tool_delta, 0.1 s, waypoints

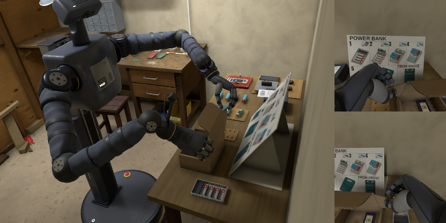R 58 598 711, 38 79 49, 79 0 -62, 11, tips 15 34 125, 21 61 125, 4 61 125, -12 61 122, -28 63 109. L 172 599 944, -15 79 -60, -97 0 24, 15, tips 15 -31 124, 21 -60 126, 4 -61 125, -13 -60 122, -27 -63 109. Base. Camera 780, -6 53 84, 99 12 0

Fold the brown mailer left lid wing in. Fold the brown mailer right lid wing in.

R499501516499499500489t500506500i500493500m500493500r500493500l500493500 L501500516500500500489t500495500i500507500m500507500r500508500l500507500 B500500499
